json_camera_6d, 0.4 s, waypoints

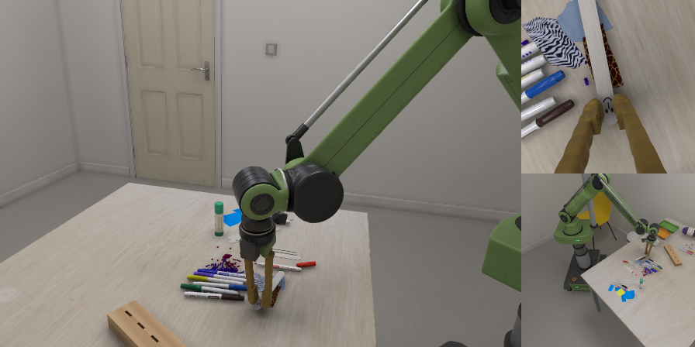R -2 260 791, 2 89 46, 91 17 -38, 11. Camera 1278, 3 -94 -34
{"arm": {"position": [-0.002, 0.260, 0.791], "rotation": [0.418, -0.427, 0.802, 0.908, 0.173, -0.381], "gripper": 0.011}}

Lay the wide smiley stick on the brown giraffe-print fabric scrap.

{"arm": {"position": [0.001, 0.277, 0.789], "rotation": [0.341, -0.435, 0.833, 0.940, 0.141, -0.311], "gripper": 0.023}}
